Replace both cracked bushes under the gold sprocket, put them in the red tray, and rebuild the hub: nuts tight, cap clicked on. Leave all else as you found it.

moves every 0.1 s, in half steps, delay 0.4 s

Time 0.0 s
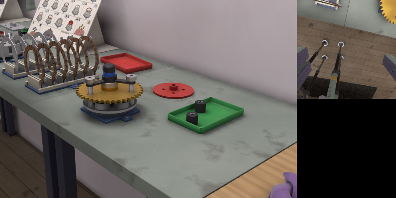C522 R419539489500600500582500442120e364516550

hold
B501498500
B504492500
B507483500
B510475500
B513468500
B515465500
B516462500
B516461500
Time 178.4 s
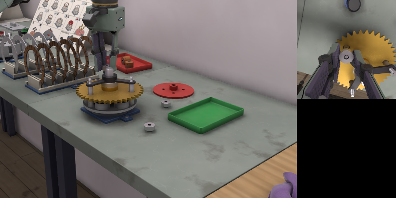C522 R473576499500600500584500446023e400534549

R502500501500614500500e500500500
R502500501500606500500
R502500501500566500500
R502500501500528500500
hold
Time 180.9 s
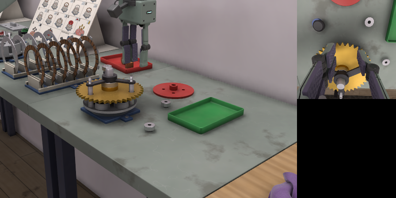C522 R494572496499600500577500436038e414523540

R539536494501386498500e529518488
R531536496501388498500e526526493
R523536498499406497500
R513534499501428498500
R504526500501462498500
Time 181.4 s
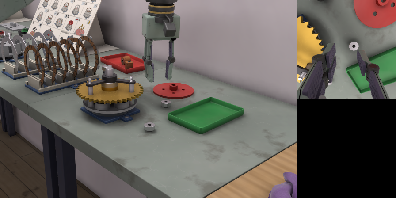C522 R508581494499600500593501536038e426526533

R503524499
R500514500
R498504499500500500500
hold
hold
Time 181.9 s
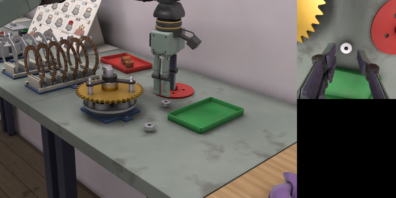C522 R512589494500600500554500584038e430530532

R500514500
R500530500
R499540502
R499536502500500500476
R500522500
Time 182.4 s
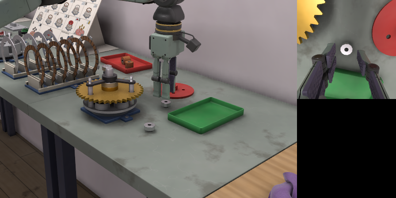C522 R512591494500600500553500585038e430530532

hold
R500500500
hold
hold
hold
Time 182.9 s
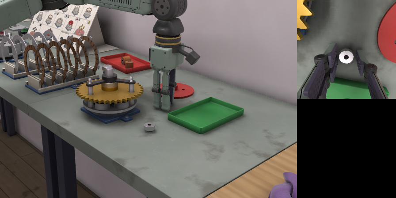C522 R512599494500600500553500584030e430534533

hold
hold
R500490500
R500478500500496500500
R498464499500474500500
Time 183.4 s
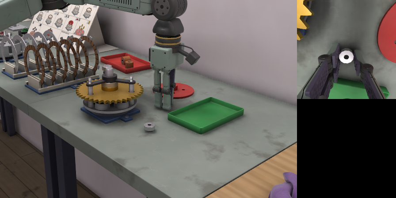C522 R512599494500600500553500584024e430534533

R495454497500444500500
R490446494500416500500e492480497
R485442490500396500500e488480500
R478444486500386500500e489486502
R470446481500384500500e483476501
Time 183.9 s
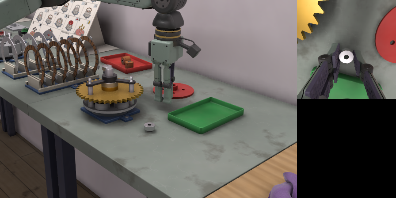C522 R511593494500600500542500591024e430531533

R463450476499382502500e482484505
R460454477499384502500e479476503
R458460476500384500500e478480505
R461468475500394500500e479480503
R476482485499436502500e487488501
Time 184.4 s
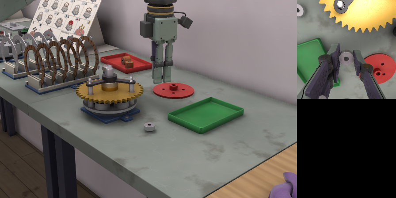C522 R506579490500600501449500586023e427525533

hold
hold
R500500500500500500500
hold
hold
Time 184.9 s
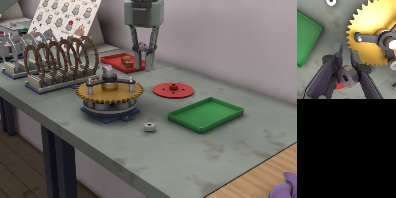C522 R497570485500600500402500522015e421520533

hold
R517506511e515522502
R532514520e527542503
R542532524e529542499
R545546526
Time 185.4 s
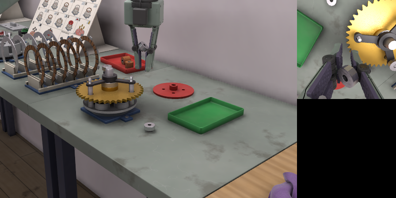C522 R497570485500600500402500521015e421520533

R543556525
R535560523
R527566517
R520566513
R512558508
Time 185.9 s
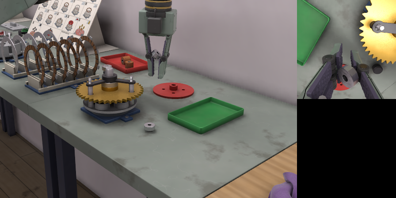C522 R506578490500600500402500522014e427528533

R503550502
R500536500
R500526500
R500514500
R498504499500500500507
